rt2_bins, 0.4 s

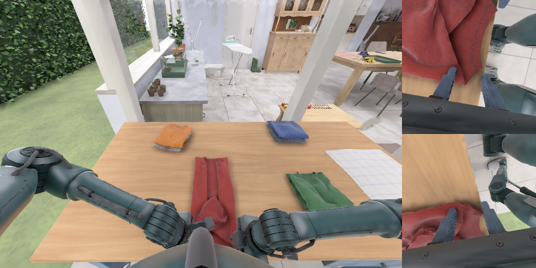R 243 -104 837, 6 26 -96, -100 5 -5, 44. L 248 28 838, 4 -26 -96, -100 6 -6, 45. Base. Head 0 39. Camera 115 0 1385, 78 0 -63, 0 -100 0

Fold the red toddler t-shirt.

0 129 128 128 128 127 126 165 130 128 127 128 129 128 164 128 128 128 128 128
